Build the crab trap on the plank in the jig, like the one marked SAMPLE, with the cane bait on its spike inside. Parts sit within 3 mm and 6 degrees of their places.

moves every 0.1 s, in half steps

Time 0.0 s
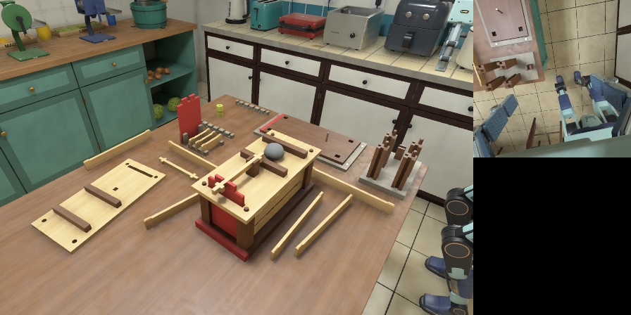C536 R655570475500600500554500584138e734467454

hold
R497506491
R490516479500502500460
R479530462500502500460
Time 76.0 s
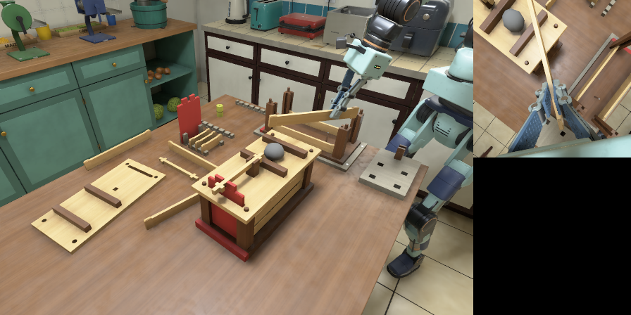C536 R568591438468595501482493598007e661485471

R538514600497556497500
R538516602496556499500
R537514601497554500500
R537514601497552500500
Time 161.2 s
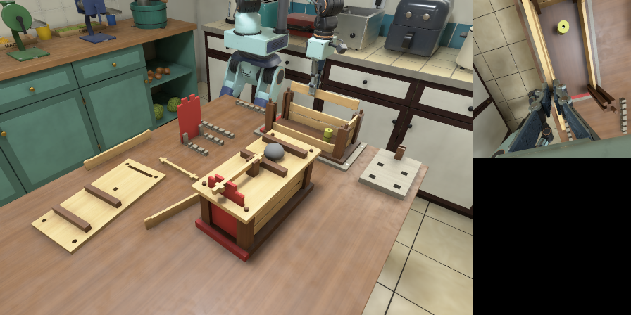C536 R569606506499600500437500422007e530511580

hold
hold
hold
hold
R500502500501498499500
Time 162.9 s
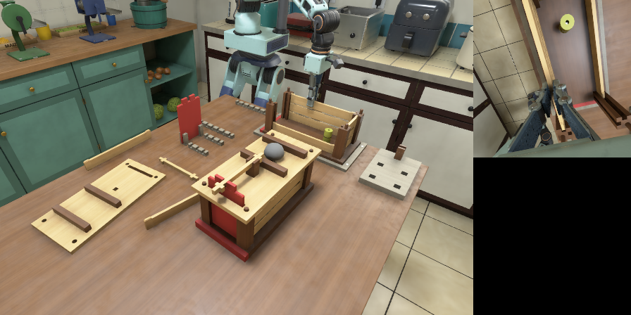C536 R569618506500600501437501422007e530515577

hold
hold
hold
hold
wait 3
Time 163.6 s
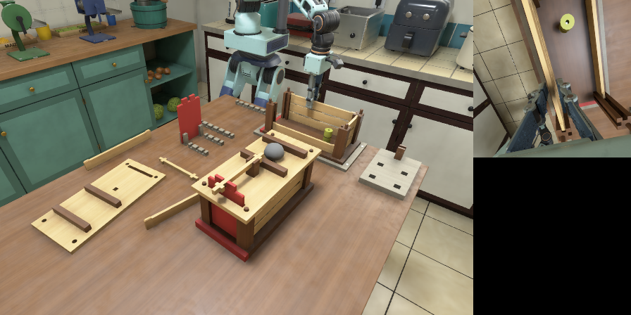C536 R569618506500600501437501422021e530515577

R500480500
R496460501500500500509
R480444505
R462440512499502499500
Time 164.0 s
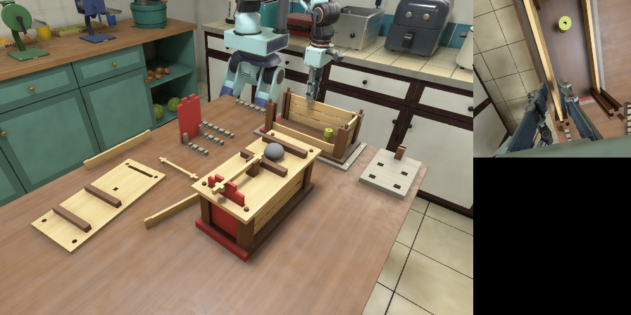C536 R567611507500600501438501422027e528511579

R435450519497502497500
R413464526499502496500
R401478527499504496500
R401488527497504494500
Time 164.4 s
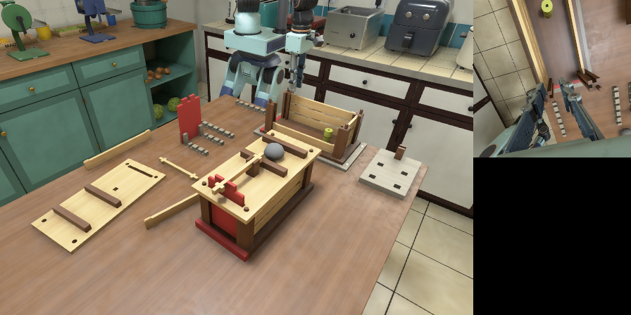C536 R550602512503600498436500423030e516497587

R403504530496504496500
R402518528496506496500
R403524527497506494500
R401526527496504493500
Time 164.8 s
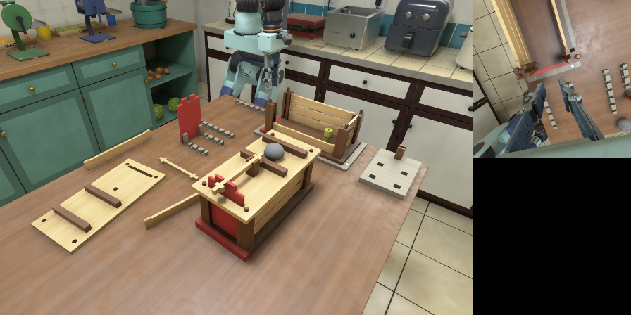C536 R529605518507600494433501426030e503490595

R403526527494504494500
R405528528496506496500
R405528528496506496500
R402528528494506494500
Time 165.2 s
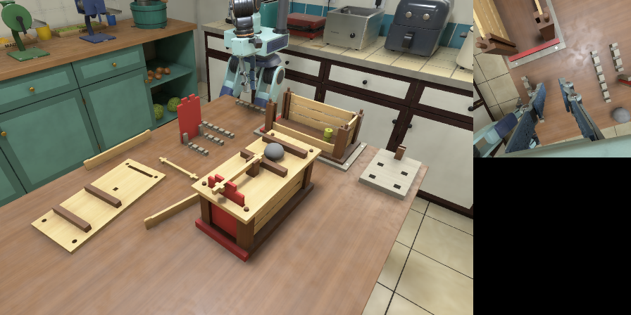C536 R508611524511599490430501428030e491487600

R403526527494506494500
R405526526494506494500
R402528528494506494500
R403528527493504496500
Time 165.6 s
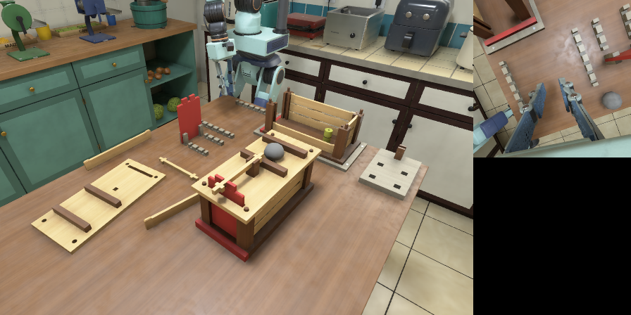C536 R486617531515598484427501432030e477489606

R405528528494504497500
R403528527496504496500
R403528527496504496500
R405526526494504497500
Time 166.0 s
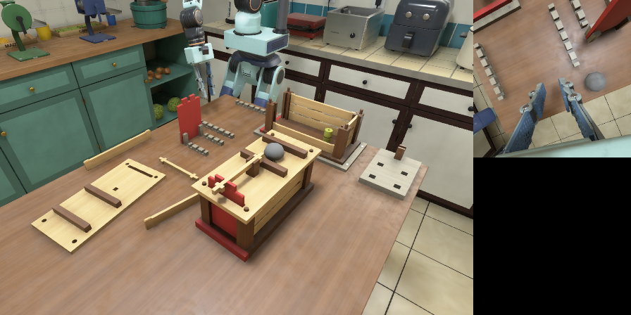C536 R465623537518596480425500434030e463493612

R413524526494504497500
R422522523497504497500
R442516515499502499500
R460512511
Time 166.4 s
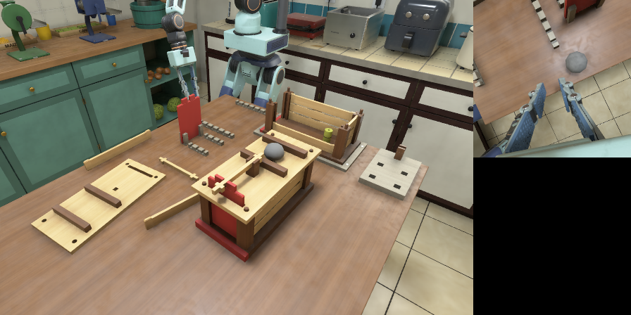C536 R448628542520595477424500435030e452499618

R480506508500502500500
hold
hold
hold
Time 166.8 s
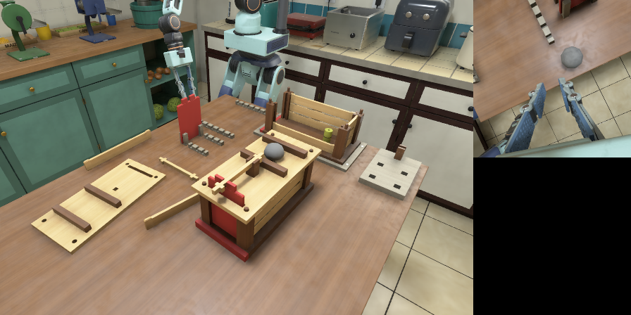C536 R446629543520595477423501436030e451500618

B501498500
B504494500
B507487500
B510480499
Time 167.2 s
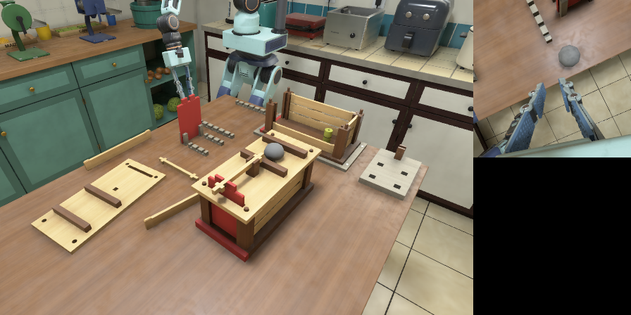C536 R444628543520595477423500436030e448500619

B513475499
B516471499
R499502499 B518468499
B519466499
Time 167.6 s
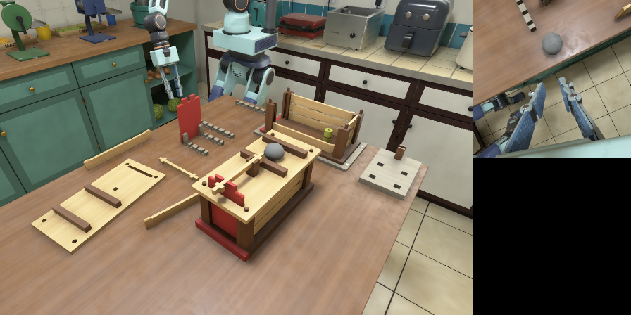C536 R429629546520595477423500436030e434500622

B519465499
B518467499
B516470499
B514474499
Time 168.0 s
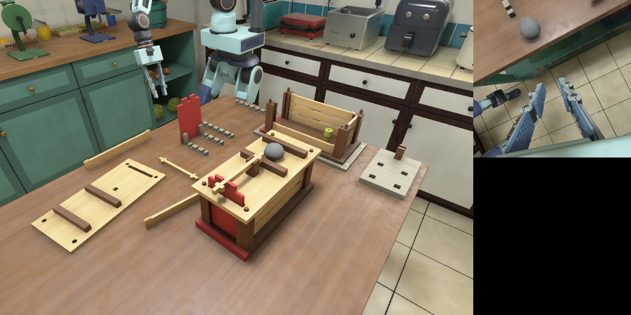C536 R413629549520595477423501437030e418500625

B511479499
B508485500
B505491500
hold
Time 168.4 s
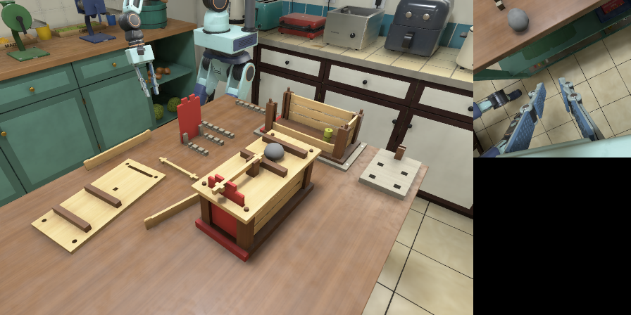C536 R404629551520595477423501437030e409500626

B504498501
B509496504
B515493507
B521490509
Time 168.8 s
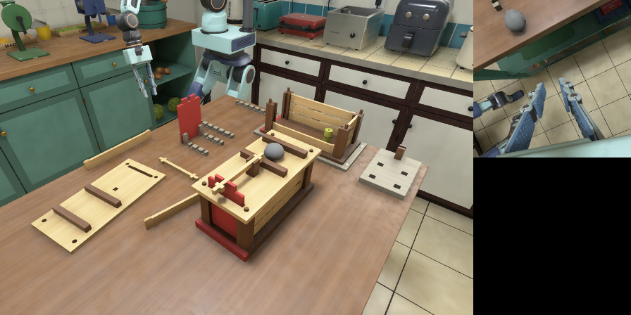C536 R402629548520595477423500436030e406500624

B526487511
B531485513
B535483515
B540481518
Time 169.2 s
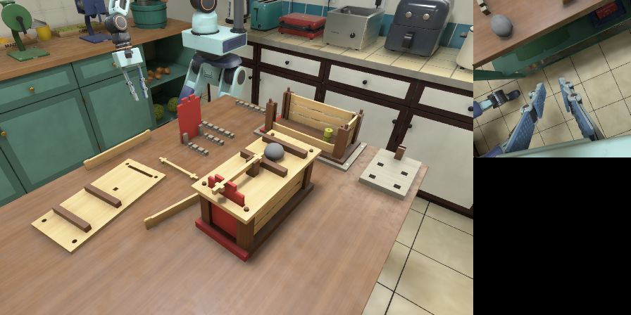C536 R393629539521595478426500433030e395500615

B544479519
B548477521
B552475522
B555474524
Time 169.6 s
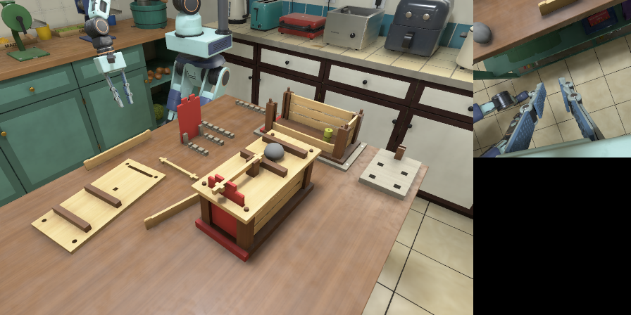C536 R381629524522595479430500428030e378500600

B558473525
B560472526
B562471527
B565470528
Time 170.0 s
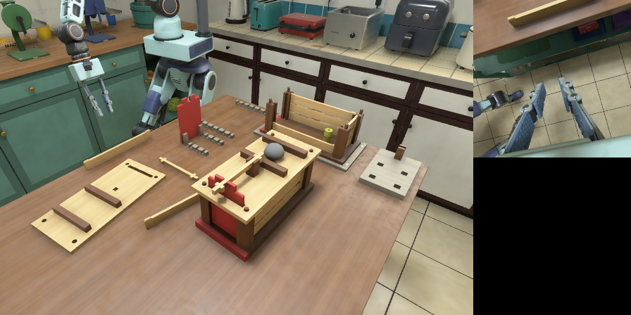C536 R367629504524595481436500423030e358500579

B565469528
B565469528
B566469529
B565470528
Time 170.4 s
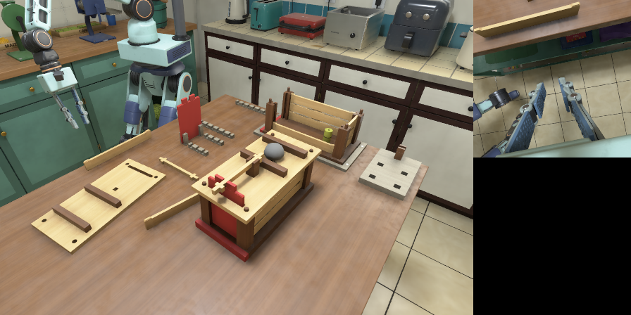C536 R353629481525595483443500418030e337500555

B565470528
B564470528
B563471527
B559472525
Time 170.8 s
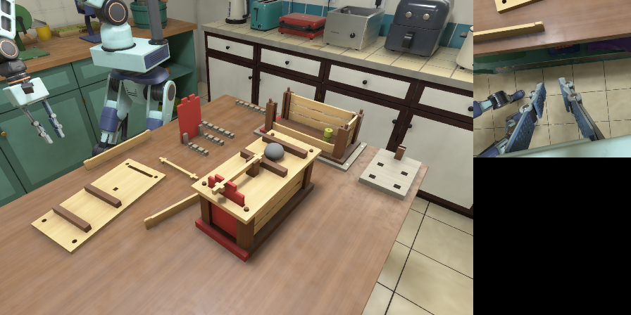C536 R341629457527595485450501413030e320500530

B557473525
B555474524
B550476522
B546478520
